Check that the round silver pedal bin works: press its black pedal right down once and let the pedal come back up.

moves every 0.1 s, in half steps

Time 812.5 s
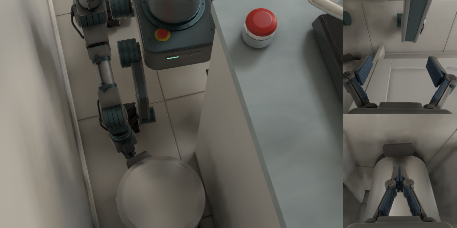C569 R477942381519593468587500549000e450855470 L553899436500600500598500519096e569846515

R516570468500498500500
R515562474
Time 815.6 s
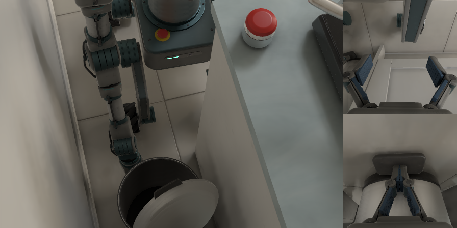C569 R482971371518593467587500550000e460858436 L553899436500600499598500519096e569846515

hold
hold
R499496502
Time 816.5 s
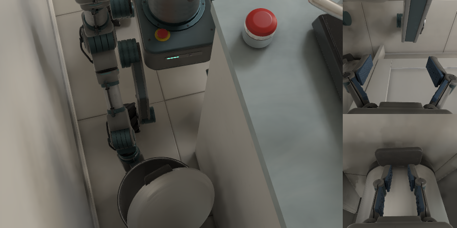C569 R481957372519593467587500550040e457859451 L553899436500600500598500519096e569846515

R479422532500500500540
R476426541500500500540
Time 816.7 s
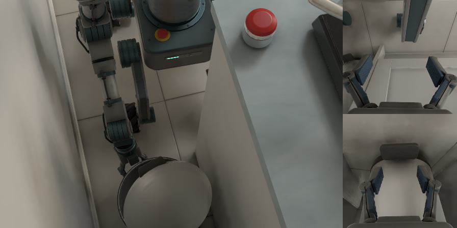C569 R479948376518593468587500550073e454858459 L553899436500600500598500519096e569846515

R476434541500500500532
R481452533
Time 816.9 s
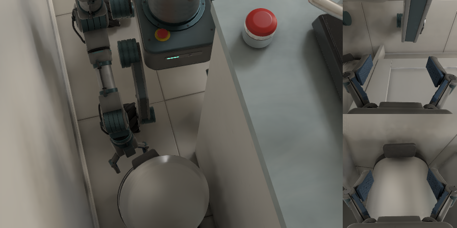C569 R477942381518593468587500550096e451856467 L553899436500600500598500519096e569846515

R488470523
R492484512
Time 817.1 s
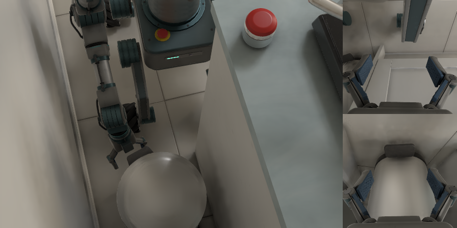C569 R475940383518593468587500550096e449855470 L553899436500600500598500519096e569846515

R497492505
hold
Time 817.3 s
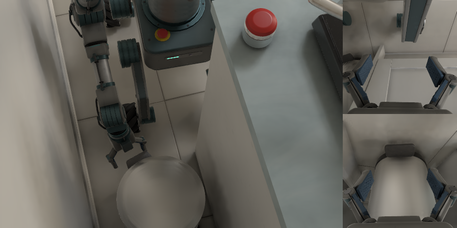C569 R475939383518593468587500550096e448855471 L553899436500600500598500519096e569846515

hold
hold
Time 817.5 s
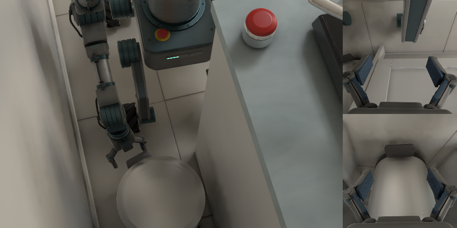C569 R475939383518593468587500550096e448855471 L553899436500600500598500519096e569846515

hold
hold
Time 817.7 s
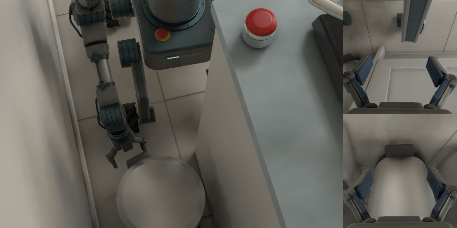C569 R475939383518593468587500550096e448855471 L553899436500600500598500519096e569846515

R500498500
hold
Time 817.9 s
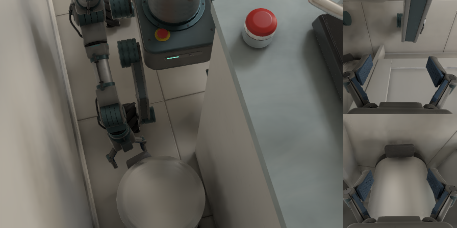C569 R475939383518593468587500550096e448855471 L553899436500600500598500519096e569846515

hold
hold
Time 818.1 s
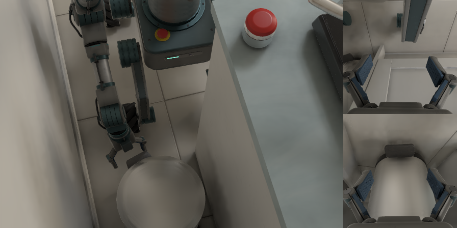C569 R475939383518593468587500550096e448855471 L553899436500600500598500519096e569846515

done
